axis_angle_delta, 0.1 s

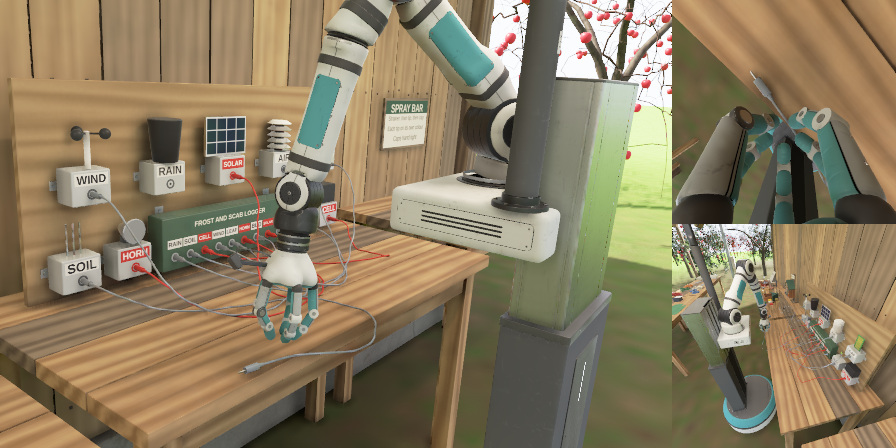R 280 364 58, -3 17 -98, -17 -97 -16, 29, tips 0 -23 146, 22 -7 146, 13 18 147, -13 18 146, -21 -7 147. Base. Camera -370 1099 514, 58 -78 -25, -79 -60 6

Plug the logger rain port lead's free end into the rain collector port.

position: 0.4 3.0 -1.4; rotation: -0.11 -0.88 0.46 1.1; gripper: 2.9; thumb: 0.0 0.0 0.0; index: 0.0 0.0 0.0; middle: 0.0 0.0 0.0; ring: 0.0 0.0 0.0; little: 0.0 0.0 0.0
base: 0.0 0.0 0.0
